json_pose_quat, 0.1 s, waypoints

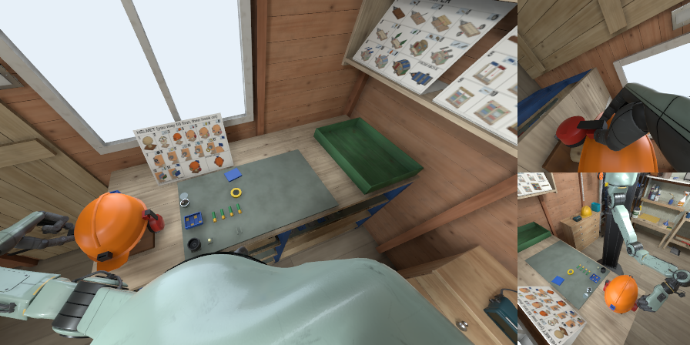R 641 364 180, -9 -49 -87, 97 -25 4, 5, tips 20 39 149, 21 73 150, 8 53 81, -13 50 71. Base. Head -36 52. Camera 91 -44 780, 50 -36 -78, -59 -81 0
{"arm": {"position": [0.641, 0.364, 0.180], "rotation": [0.171, 0.767, 0.589, -0.190], "gripper": 0.005, "thumb": [0.020, 0.039, 0.149], "index": [0.021, 0.073, 0.150], "middle": [0.008, 0.053, 0.081], "ring": [-0.013, 0.050, 0.071]}, "base": [0.000, 0.000, 0.000], "head": [-0.626, 0.902]}

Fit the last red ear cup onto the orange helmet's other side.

{"arm": {"position": [0.642, 0.365, 0.180], "rotation": [0.173, 0.763, 0.592, -0.193], "gripper": 0.011, "thumb": [0.020, 0.034, 0.148], "index": [0.020, 0.079, 0.150], "middle": [0.008, 0.053, 0.083], "ring": [-0.013, 0.050, 0.073]}, "head": [-0.623, 0.902]}
